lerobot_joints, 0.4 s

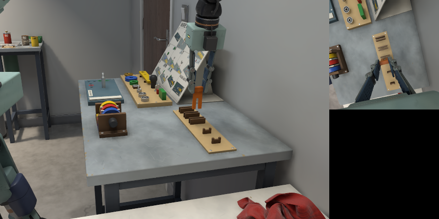R joints 6 48 21 68 -4 66 88, 636 108 132, -3 20 -98, 98 20 1, 29. Torso joints 429. Base. Camera 470 -800 392, 7 94 -35, 100 -6 2
{"j1.pos": 6.4, "j2.pos": 48.3, "j3.pos": 20.6, "j4.pos": 68.4, "j5.pos": -4.2, "j6.pos": 65.6, "j7.pos": 87.7, "grip.pos": 21, "t1.pos": 428.6, "forward.pos": 0.0, "left.pos": 0.0, "turn_left.pos": 0.0}

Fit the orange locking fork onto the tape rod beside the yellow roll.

{"j1.pos": 7.1, "j2.pos": 34.7, "j3.pos": 21.4, "j4.pos": 88.4, "j5.pos": -1.9, "j6.pos": 58.7, "j7.pos": 90.1, "grip.pos": 14, "t1.pos": 428.6, "forward.pos": 0.0, "left.pos": 0.0, "turn_left.pos": 0.0}
